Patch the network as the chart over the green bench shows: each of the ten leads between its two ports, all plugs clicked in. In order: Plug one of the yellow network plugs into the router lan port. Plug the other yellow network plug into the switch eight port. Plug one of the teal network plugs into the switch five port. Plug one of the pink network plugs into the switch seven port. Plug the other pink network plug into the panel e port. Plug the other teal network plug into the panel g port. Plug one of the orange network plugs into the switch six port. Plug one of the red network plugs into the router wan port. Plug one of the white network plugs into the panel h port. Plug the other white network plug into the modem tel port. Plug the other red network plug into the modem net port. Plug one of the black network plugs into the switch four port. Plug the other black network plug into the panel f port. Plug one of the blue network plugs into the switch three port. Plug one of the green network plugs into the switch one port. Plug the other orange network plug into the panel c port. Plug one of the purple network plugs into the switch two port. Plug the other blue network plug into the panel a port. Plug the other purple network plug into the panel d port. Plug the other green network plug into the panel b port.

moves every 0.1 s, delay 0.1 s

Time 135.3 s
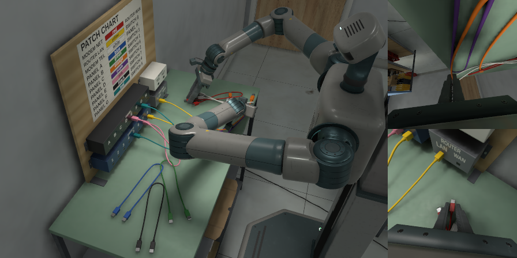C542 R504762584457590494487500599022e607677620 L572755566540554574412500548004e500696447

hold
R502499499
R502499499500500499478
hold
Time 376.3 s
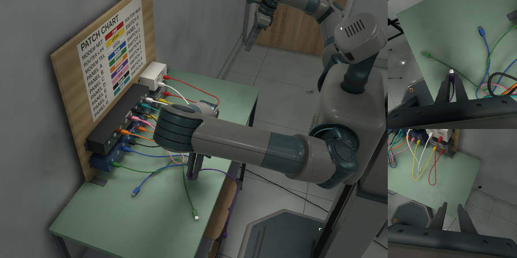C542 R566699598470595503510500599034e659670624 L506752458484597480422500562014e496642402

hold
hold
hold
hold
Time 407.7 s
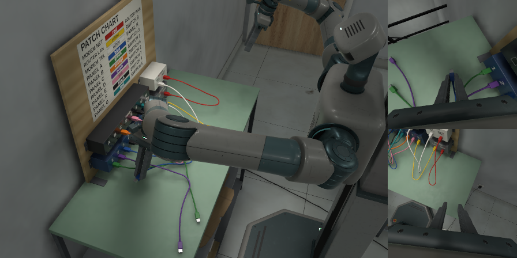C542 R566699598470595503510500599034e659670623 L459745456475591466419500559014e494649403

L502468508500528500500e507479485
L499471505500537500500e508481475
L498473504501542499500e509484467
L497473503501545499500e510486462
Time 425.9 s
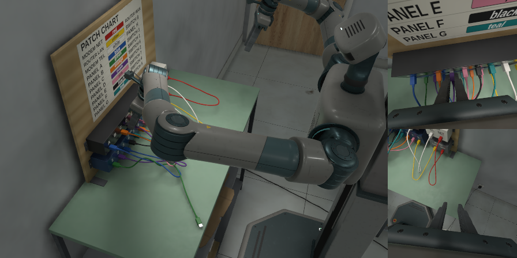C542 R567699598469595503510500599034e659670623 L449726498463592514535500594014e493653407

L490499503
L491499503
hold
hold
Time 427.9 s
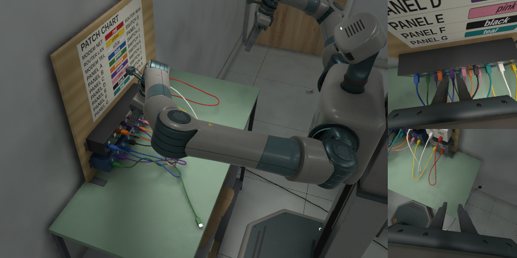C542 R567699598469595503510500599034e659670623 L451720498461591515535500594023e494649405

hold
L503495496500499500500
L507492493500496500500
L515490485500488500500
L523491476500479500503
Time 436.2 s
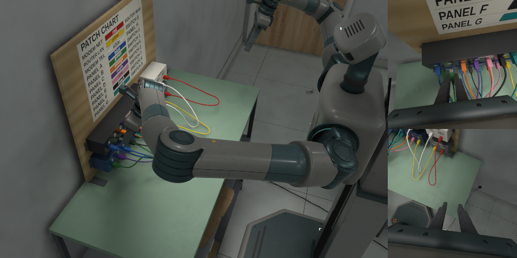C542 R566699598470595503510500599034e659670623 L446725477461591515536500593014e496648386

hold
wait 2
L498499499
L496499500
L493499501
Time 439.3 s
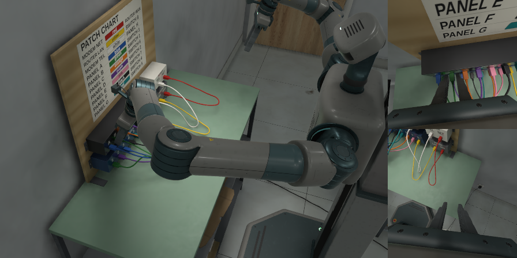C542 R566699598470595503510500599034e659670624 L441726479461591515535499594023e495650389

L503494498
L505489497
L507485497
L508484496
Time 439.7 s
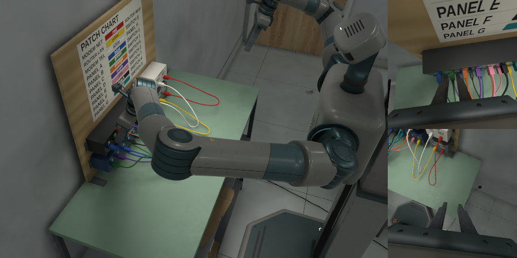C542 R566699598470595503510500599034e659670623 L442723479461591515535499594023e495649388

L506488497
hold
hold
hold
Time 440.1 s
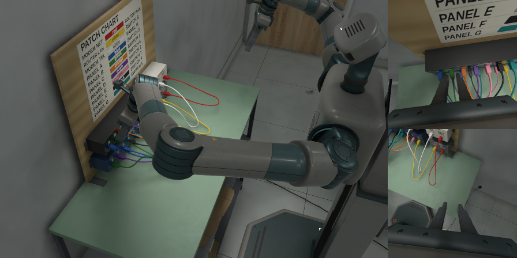C542 R566699598470595503510500599034e659670623 L443720478461591515535499594023e496647387

L501499498
hold
L502497499
L504493500500500501500
L510488506500500502503
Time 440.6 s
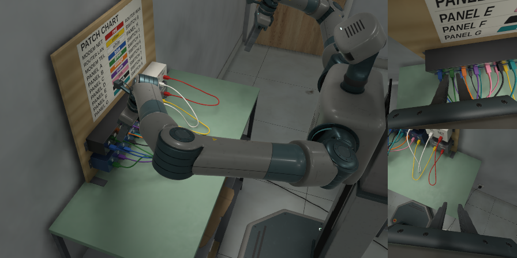C542 R566699598470595503510500599034e659670623 L443720478461591515535499594023e496647387

L519482514501500503500
L528477526501500504503e503481517
L536474538502500506500e503477527
L542473548502501507503e503476536
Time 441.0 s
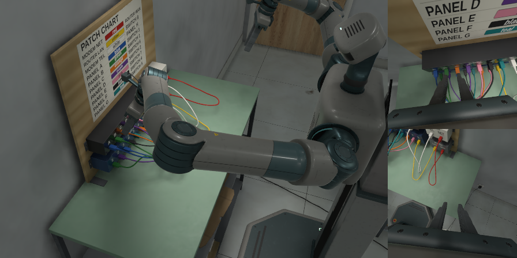C542 R566699598470595503510500599034e659670623 L451713485457589516535500594028e497641391

L544474552503500508500e504477542
L545474554503500508503e505479546
L545474554503500508500e508477550
L546474554503500507503
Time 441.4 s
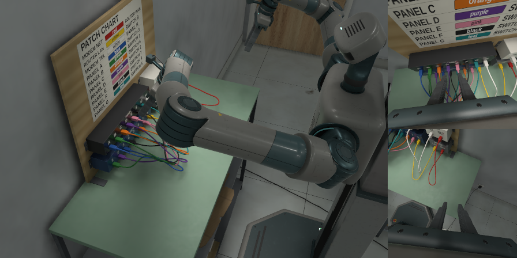C542 R566699598470595503510500599034e659670624 L465705502449584519535500594034e499634405

L546474554503501508500
L544475553503501507500
L541477549503500507500
L534480541503500505500
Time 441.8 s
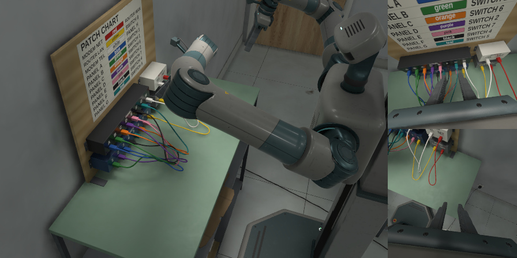C542 R566699598470595503510500599034e659670624 L480697520443579522536500593037e504627423

L526485529
L516491517501500502503
L509494508
hold
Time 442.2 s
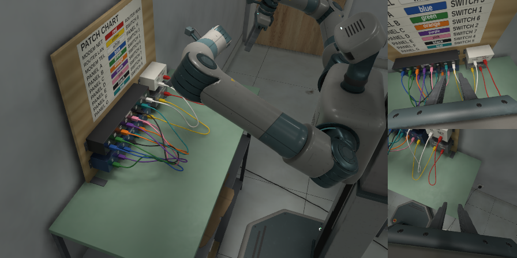C542 R566699598470595503510500599034e659670624 L486694527440577522535500594040e507624431

L502498501
hold
hold
hold
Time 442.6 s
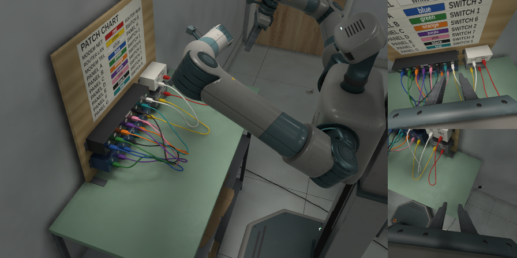C542 R566699598470595503510500599034e659670624 L487694528440577523535500594040e507624432

hold
hold
hold
hold
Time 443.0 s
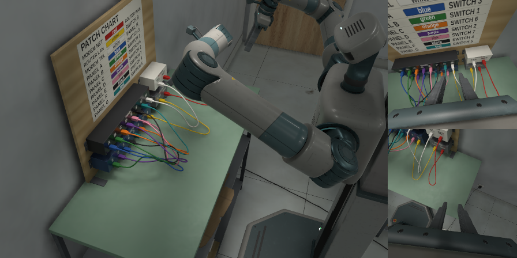C542 R566699598470595503510500599034e659670624 L487694528440577523535500594040e507624432

hold
hold
hold
hold
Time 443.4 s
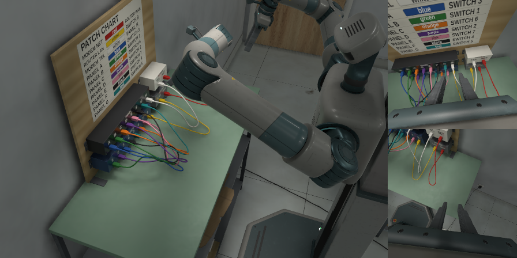C542 R566699598470595503510500599034e659670624 L487694528440577523535500594040e507624431

done
